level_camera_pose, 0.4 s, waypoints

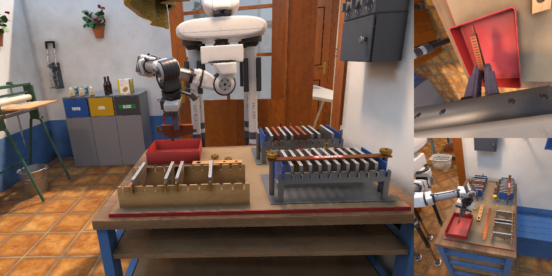R -127 244 1005, 1 94 34, -8 34 -94, 8. Base. Camera 391, -1 29 96, 100 5 0
R468561501501594534492534406008 B500500500

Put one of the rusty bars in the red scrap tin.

R465576501500594534496534406000
